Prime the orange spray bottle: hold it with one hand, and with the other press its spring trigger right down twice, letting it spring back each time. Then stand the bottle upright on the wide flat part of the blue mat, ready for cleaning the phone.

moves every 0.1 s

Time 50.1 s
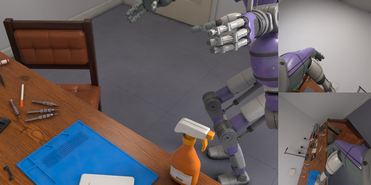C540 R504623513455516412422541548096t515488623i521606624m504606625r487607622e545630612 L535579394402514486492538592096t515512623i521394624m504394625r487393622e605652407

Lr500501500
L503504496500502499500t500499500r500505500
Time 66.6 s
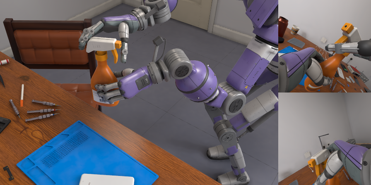C540 R477611428468551420407466516096t515487623i521606624m504607625r487607621e535600535 L475638427415534539542500591045t515486624i520426625m504427625r487428621e579674449

R505493511
R507487520
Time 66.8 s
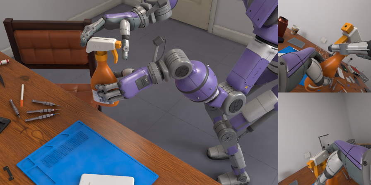C540 R477610430468551420407466516096t515487623i521606624m504607625r487607621e534599537 L475638427415534539542500591045t515486624i520426625m504427625r487428621e579674449

R510482527
R512478532 L500501496
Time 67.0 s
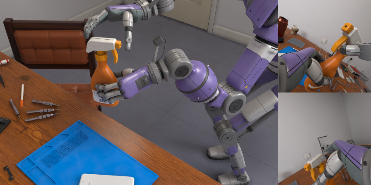C540 R480605437468551420407466516096t515487623i521606624m504607625r487607621e532597543 L475638427415534539542500591045t515486624i520426625m504427625r487428621e579674449

R514475534 L498505490
R514474533 L496511481
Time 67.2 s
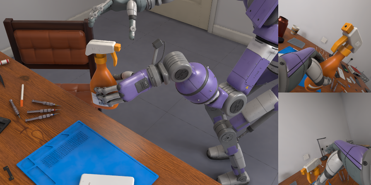C540 R482601443468551420407466516096t515487623i521606624m504607625r487607621e530593551 L475639425415534539542500591045t515486624i520426625m504427625r487428621e579674448

R512476529 L495516473
R509481523 L493520465
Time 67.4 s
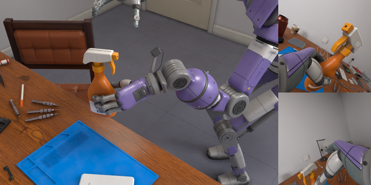C540 R485596449468551420407466516096t515487623i521606624m504607625r487607621e530590557 L474642420415534539542500591045t515486624i520426625m504427625r487428621e580674446

R507485518 L492524458
R504490511 L491526457499500501500
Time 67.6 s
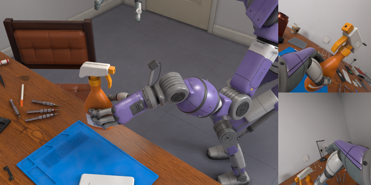C540 R487592453468551420407466516096t515487623i521606624m504607625r487607621e530588561 L471649409415534539542500591045t515486624i520426625m504427625r487428621e581673442

L492526457
L493525465
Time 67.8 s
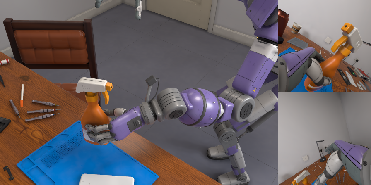C540 R487592454468551420407466516096t515487623i521606624m504607625r487607621e530588563 L469653403415534539542501591045t515486624i520426625m504427625r487428621e582671437

R501500500 L495525476
L497524487
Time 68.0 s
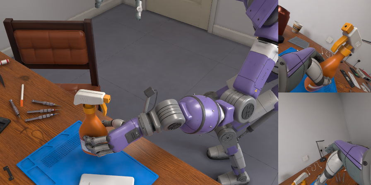C540 R487592454468551420407466516096t515487623i521606624m504607625r487607621e530588562 L468659397414534539542501591045t515486624i520426625m504427625r487428621e582669435

L499520494
L500514498
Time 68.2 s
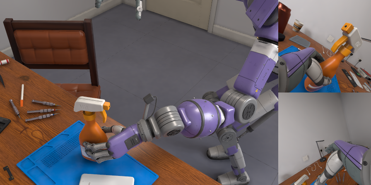C540 R487592454468551420407466516096t515487623i521606624m504607625r487607621e530588563 L468664395414534539542502591045t515486624i520426625m504427625r487428621e582669434

L501512500
L501508501
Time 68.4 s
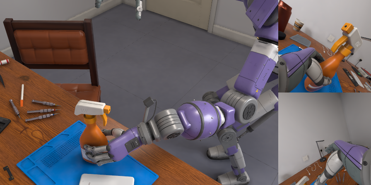C540 R487592454468551420407466516096t515487623i521606624m504607625r487607621e530588563 L468666395414534539542501591045t515486624i520426625m504427625r487428621e583670434

L501503500
R500500500
hold
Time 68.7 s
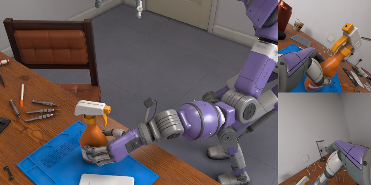C540 R487592454468551420407466516096t515487623i521606624m504607625r487607621e530588563 L468667395414534539542502591045t515486624i520426625m504427625r487428621e583670434

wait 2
L500499500
Lt501467493i500515497m501513496
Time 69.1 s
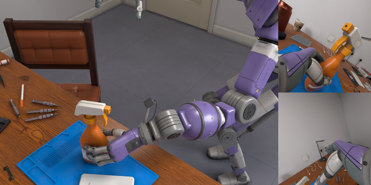C540 R487592454468551420407466516096t515487623i521606624m504607625r487607621e530588562 L468667395414534539542502591045t515486624i520426625m504427625r487428621e583670434

hold
hold
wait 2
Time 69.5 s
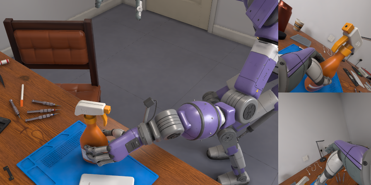C540 R487592454468551420407466516096t515487623i521606624m504607625r487607621e530588562 L468667395414534539542502591045t515487625i521426626m504427625r487428621e583670434

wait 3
L500500500t500480497i500509499m500508498r500503500
Lt500497500i500502500m500501500r500501500
Lt500501500i500499500m500499500r500499500
Lt500501500i500498500m500499500r500498500
Lt500501500i500498500m500498500r500497500
Lt500502500i500498500m500497500r500497500
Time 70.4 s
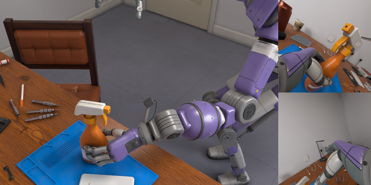C540 R487592454468551420407466516096t515487623i521606624m504607625r487607621e530588562 L468667395414534539542502591050t515489625i521424626m504425625r487426621e583670434

Lt500505500i500493500m500492500r500491500
Lt500508500i500488500m500488500r500487500
